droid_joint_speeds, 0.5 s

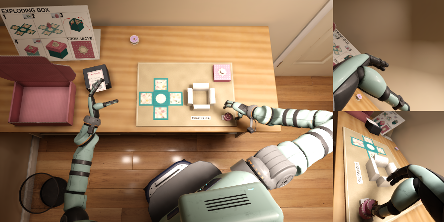R joints -30 82 -29 113 -50 -10 130, 233 -407 896, 11 18 -98, 98 14 13, 62, tips 13 2 104, 18 77 105, 3 76 105. L joints 40 34 -46 82 7 19 126, 552 17 1168, 0 -99 15, -99 -1 -11, 81, tips 13 10 103, 18 -89 104, 3 -89 105. Torso joints 403. Base. Camera 149 46 2114, 21 -16 -96, -59 -81 1

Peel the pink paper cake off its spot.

[0.79, 0.19, -0.93, 0.05, 0.78, -0.33, -0.65, 0.23, 0.000, 0.000, 0.000, 0.000, 0.000, 0.000, 0.000, 0.000, 0.000, 0.00, 0.00, 0.00, 0.01, 0.00, -0.01, 0.00, 0.00, 0.000, 0.000, 0.000, 0.000, 0.000, 0.000, 0.000, 0.000, 0.000, 0.000, 0.000, 0.000, 0.000]
